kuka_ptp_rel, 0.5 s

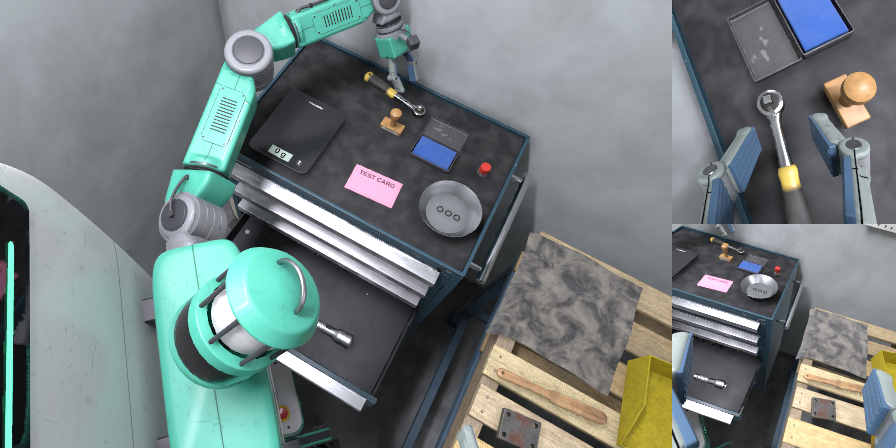R joints 110 60 132 111 -63 -78 -164, 392 -233 776, 48 72 -50, 82 -57 -5, 116. L joints 121 61 58 53 -43 -84 109, 588 586 483, 29 -49 -82, -86 -51 0, 42. Torso joints 257. Base. Camera 137 -159 1402, 17 40 -90, 96 -26 7

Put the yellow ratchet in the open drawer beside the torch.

R: PTP_REL {A1 -0.01, A2 -0.06, A3 -0.04, A4 -0.05, A5 -0.05, A6 0.00, A7 -0.02}
L: PTP_REL {A1 -2.50, A2 -0.56, A3 -0.62, A4 -1.26, A5 0.97, A6 3.15, A7 0.34}
